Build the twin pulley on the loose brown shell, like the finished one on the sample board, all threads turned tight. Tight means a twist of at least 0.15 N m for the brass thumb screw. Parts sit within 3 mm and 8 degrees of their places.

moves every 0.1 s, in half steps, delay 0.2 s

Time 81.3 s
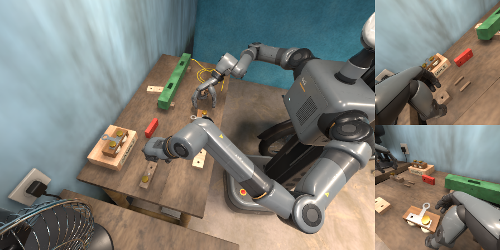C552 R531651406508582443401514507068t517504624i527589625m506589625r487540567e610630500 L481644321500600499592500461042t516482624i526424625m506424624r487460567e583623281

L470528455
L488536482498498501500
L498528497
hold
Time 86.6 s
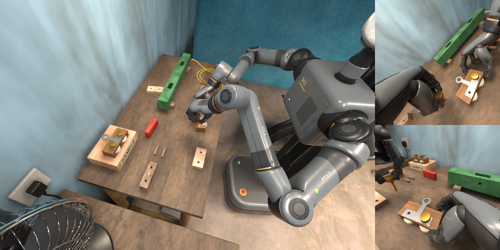C552 R528661404510582443401514504044t516517623i526577624m506577625r487542557e609634497 L527640377499600500584500445015t517468623i525437624m506436624r487458556e580630288

L513538516
L503528501
hold
hold
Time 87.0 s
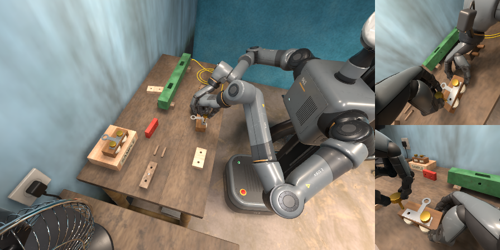C552 R528661404510582443401514504044t516517623i526577624m506577625r487542557e609634497 L531646382500600499583500444015t517468623i525437624m506436624r487458556e580633290

hold
hold
L499500503
L500502507
L499502510
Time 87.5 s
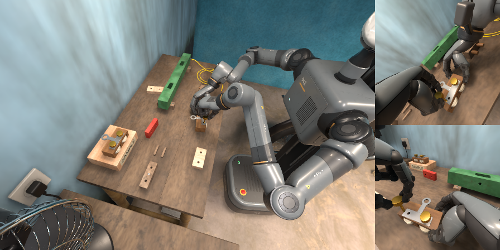C552 R528661404510582443401514504044t516517623i526577624m506577625r487542557e609634497 L531646383500600500583500444015t517468623i525437624m506436624r487458556e580634290

L499502510
L501502509
L502504506
L499506503
